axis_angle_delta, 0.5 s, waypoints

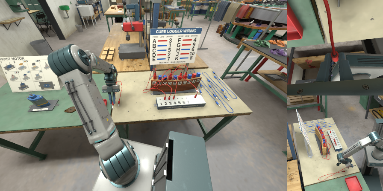R 259 -335 109, -18 57 -80, -96 -29 2, 12. Base. Head -77 47. Camera -58 73 680, 15 -66 -73, -97 -22 0

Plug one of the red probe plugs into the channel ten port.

position: -9.0 -1.9 5.9; rotation: -0.98 -0.17 -0.13 14.1; gripper: 0.0
base: 0.0 0.0 0.0
